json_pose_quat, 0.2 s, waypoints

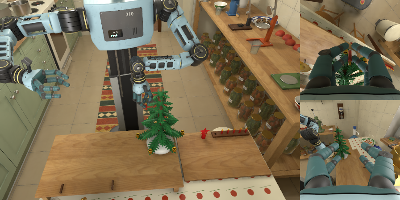R 419 -292 479, 42 89 -21, 91 -43 0, 50, tips 19 -33 131, 19 33 131, -19 33 131, -19 -33 131. L 316 38 211, 17 7 -98, -36 93 0, 5, tips 19 11 131, 19 -10 131, -19 -11 131, -19 11 131. Base. Camera 1089 -117 948, -72 18 -67, 26 97 -2
{"right": {"position": [0.419, -0.292, 0.479], "rotation": [0.338, -0.656, -0.416, -0.532], "gripper": 0.050, "thumb": [0.019, -0.033, 0.131], "index": [0.019, 0.033, 0.131], "middle": [-0.019, 0.033, 0.131], "ring": [-0.019, -0.033, 0.131]}, "left": {"position": [0.316, 0.038, 0.211], "rotation": [0.088, -0.185, 0.979, 0.017], "gripper": 0.005, "thumb": [0.019, 0.011, 0.131], "index": [0.019, -0.010, 0.131], "middle": [-0.019, -0.011, 0.131], "ring": [-0.019, 0.011, 0.131]}, "base": [0.000, 0.000, 0.000]}

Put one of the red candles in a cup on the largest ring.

{"right": {"position": [0.419, -0.292, 0.478], "middle": [-0.019, 0.032, 0.131]}, "left": {"position": [0.338, 0.032, 0.196], "rotation": [0.088, -0.163, 0.983, 0.016], "gripper": 0.006, "index": [0.019, -0.011, 0.132], "middle": [-0.019, -0.006, 0.129], "ring": [-0.019, 0.006, 0.130]}}
